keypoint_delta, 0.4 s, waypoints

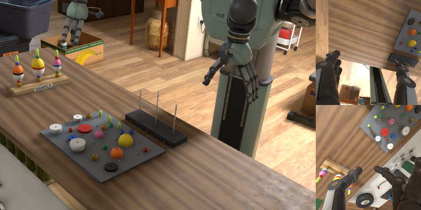R -280 545 1524, -10 98 -19, 1 -19 -98, 28, tips 0 -24 145, 23 102 129, 0 21 147, -23 102 129. L 248 498 1085, 0 100 0, -82 0 57, 126, tips 0 76 145, 23 -74 147, 0 -74 147, -23 -74 147. Base. Camera 844, 4 46 88, 100 -8 0

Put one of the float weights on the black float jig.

R483535542520498470491491486t500500500i500500500m500500500r500500500 L500500500 B500500500
